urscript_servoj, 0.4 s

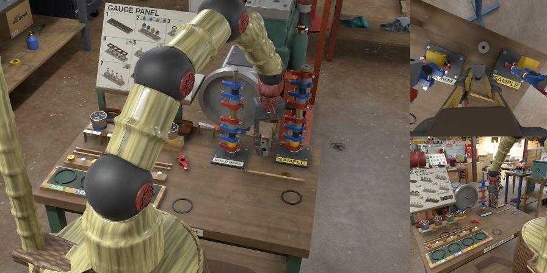R joints 8 44 25 68 0 43 -40, 725 -102 833, 1 0 -100, 52 -85 1, 29. Torso joints 251. Camera -550 -412 1806, 75 31 -59, 39 -92 2
servoj([0.1464, 0.7637, 0.4364, 1.1813, -0.0020, 0.7454, -0.6921])
rq_move(198)
set_torso([0.251])

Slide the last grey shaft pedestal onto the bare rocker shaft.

servoj([0.1575, 0.5514, 0.4225, 1.3144, 0.0008, 0.8463, -0.5774])
rq_move(218)
